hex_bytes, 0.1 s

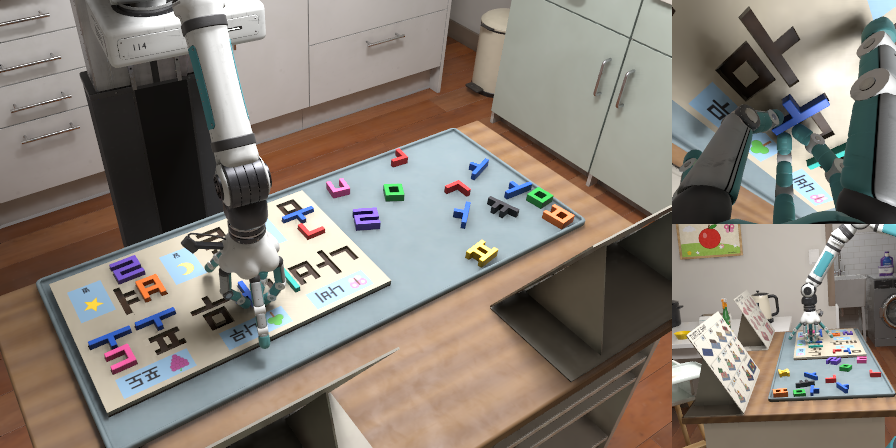R -132 863 821, 0 100 0, 84 0 54, 16, tips 0 -14 147, 104 -34 137, 10 14 146, -10 14 146, -106 -34 135. Base. Camera 1698, 1 65 76, 100 -1 0

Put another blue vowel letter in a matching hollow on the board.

7FC80D791800800800C188007E58068127F67EC81C8188097F08208047E67F37F3800800800
